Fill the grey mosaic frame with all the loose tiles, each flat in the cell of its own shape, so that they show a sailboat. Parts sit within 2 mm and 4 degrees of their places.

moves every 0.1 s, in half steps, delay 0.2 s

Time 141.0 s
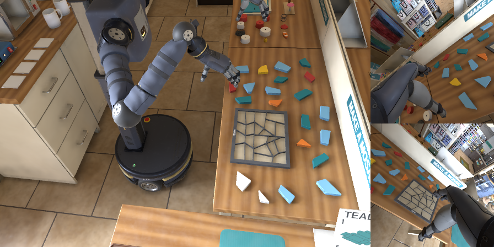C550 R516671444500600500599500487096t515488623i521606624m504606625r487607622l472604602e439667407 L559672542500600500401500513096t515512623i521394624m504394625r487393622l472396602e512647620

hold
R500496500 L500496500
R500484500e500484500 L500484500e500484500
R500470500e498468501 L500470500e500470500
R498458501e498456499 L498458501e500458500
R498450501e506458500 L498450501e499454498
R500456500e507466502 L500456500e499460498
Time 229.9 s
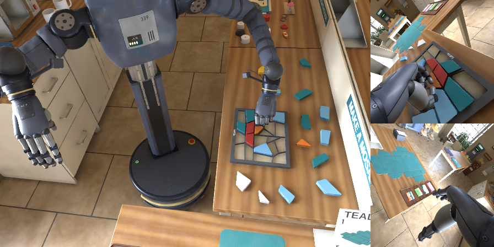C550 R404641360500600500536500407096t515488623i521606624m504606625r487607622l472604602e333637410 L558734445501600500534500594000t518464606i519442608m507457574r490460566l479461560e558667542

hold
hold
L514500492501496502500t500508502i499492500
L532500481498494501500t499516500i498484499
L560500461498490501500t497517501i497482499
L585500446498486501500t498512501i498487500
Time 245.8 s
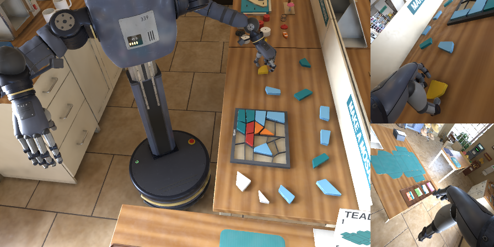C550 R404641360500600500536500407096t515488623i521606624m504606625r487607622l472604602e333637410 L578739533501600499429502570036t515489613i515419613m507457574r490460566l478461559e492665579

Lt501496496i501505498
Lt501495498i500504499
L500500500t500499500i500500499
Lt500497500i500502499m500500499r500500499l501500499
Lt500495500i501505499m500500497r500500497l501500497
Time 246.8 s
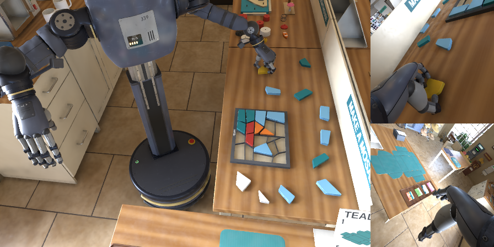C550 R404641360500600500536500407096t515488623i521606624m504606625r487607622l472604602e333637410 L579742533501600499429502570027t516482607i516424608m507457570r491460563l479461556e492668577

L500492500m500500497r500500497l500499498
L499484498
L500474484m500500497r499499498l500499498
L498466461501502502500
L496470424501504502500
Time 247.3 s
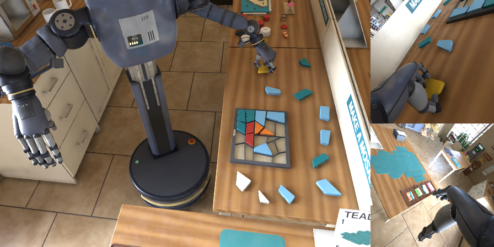C550 R404641360500600500536500407096t515488623i521606624m504606625r487607622l472604602e333637410 L579740533502600499429502570027t516482607i516424608m507457566r491460559l479460553e492667577

L495478391502506501500m500499499r500499499l500499499e514558461
L495488377502506501500e518578443
L495496375502504501500e532568443
L493498377502506501500m500499499r500499499l500500499e540558443
L494498379501506502500e552548446
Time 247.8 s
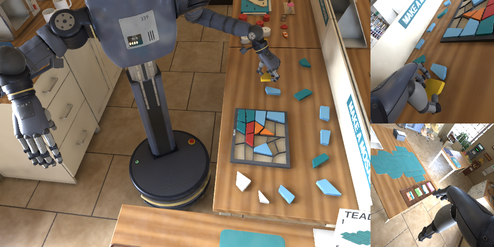C550 R404641360500600500536500407096t515488623i521606624m504606625r487607622l472604602e333637410 L577733507500600500432500573027t516482607i516424608m507456563r490459557l478458552e495676571

L496500379501506502500e559544442
L495500377502506501500
L493498377502506501500
L493498377501506502500
L493500377501506502500
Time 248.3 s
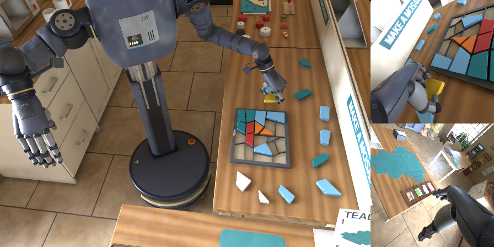C550 R404641360500600500536500407096t515488623i521606624m504606625r487607622l472604602e333637410 L576734473499600503436497577028t516482607i516424608m507455563r490458556l478458551e510691554

L493498377501506502500
L494498379501506502500
L494500379501504502500
L493500377502504501500
L493498377500506500500
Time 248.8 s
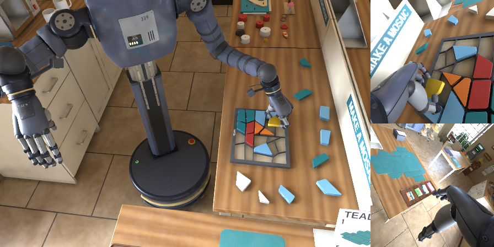C550 R404641360500600500536500407096t515488623i521606624m504606625r487607622l472604602e333637410 L574734439497600504440495580028t516482607i516424608m507455563r490458556l478458551e522700527

L493500377500506500500
L493506384501506502500
L495510414
L496512449498502501500
L498508478
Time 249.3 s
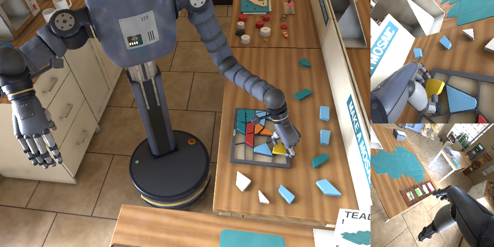C550 R404641360500600500536500407096t515488623i521606624m504606625r487607622l472604602e333637410 L572734406495600506445492583028t516482607i516424608m507455563r490458556l478458551e529699497

hold
hold
hold
L501508502
L501516504501502498500
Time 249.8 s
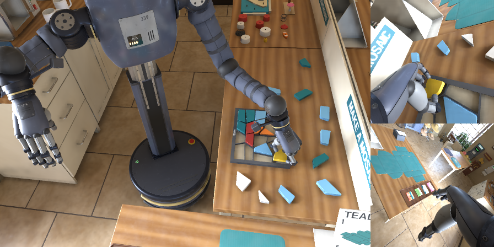C550 R404641360500600500536500407096t515488623i521606624m504606625r487607622l472604602e333637410 L572736401495600506445493583028t516482607i516424608m507455563r490458556l478458551e529698491

L501516504
L501510502
L501504498
L501502496
L500504500492500494500
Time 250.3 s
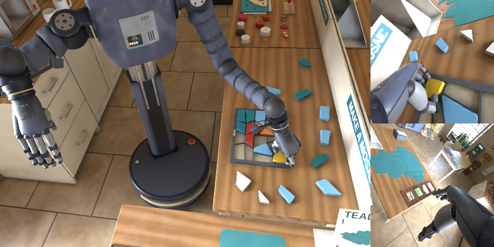C550 R404641360500600500536500407096t515488623i521606624m504606625r487607622l472604602e333637410 L572739402496600506446493584028t516482607i516424608m507455563r490458556l478458551e529698491

L499506502485500490500
L499504504488500493500
hold
hold
hold
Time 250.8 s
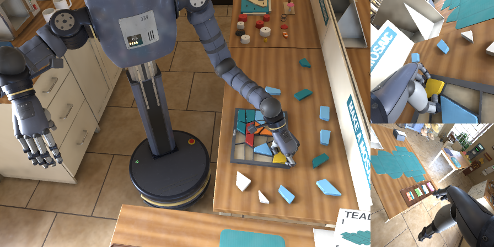C550 R404641360500600500536500407096t515488623i521606624m504606625r487607622l472604602e333637410 L572740401501600499446502584028t516482607i516424608m507455563r490458556l478458551e526700495

hold
L500496500t499495499i501506498r500499500
L500492500t500498500i501502500
L502488499t500501500i500499500r500501500
L500486500t500502500i500498500r500501500
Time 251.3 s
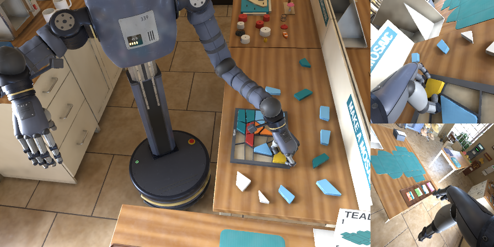C550 R404641360500600500536500407096t515488623i521606624m504606625r487607622l472604602e333637410 L572740401501600499446502584028t516482607i516424608m507455563r490458556l478458551e526700495

L500484500t500503502i499497502
L500478500t499504503i499496505
L500458500t499504505i499496506m500501505r500500503l501502504
L500444500t499503503m500501506r500501503l500501503e503496489
L500460500t500502503m500500506r500501507l501502506
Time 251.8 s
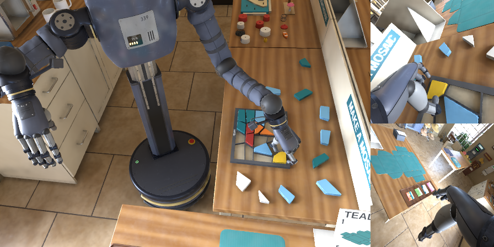C550 R404641360500600500536500407096t515488623i521606624m504606625r487607622l472604602e333637410 L572734401501600499445502584035t515486609i515418612m507455563r490458556l478458551e527700495

Lm500500506l500501503
Lm500500505l500500503
Lm500501504r500500502l500500502
Lr500500502 B501500500
B509500500
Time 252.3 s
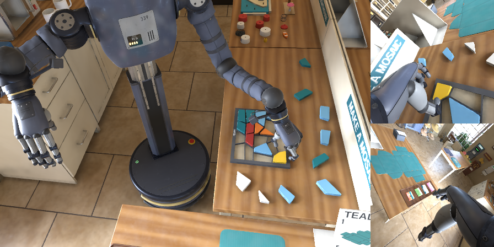C550 R404641360500600500536500407096t515488623i521606624m504606625r487607622l472604602e333637410 L572728401501600499446502584037t515489613i515417614m507456573r490459564l478460557e528699493

Lr500500502l501500501 B522500500
B537500500
L504506491502500499500l500500501 B548500499
B554500499
B553500500
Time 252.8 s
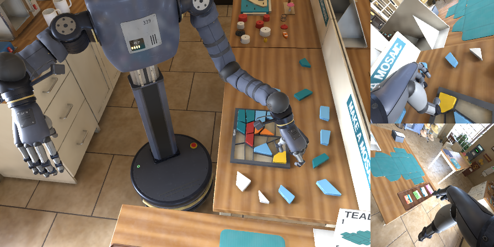C550 R408640350500600499537499407096t515488623i521606624m504606625r487607622l472604602e337637401 L577727392502600498445502584037t515489613i515417614m507457574r490460566l479460559e531699485

B547500500
L498496507 B537500500
B523500500
B509500500
hold
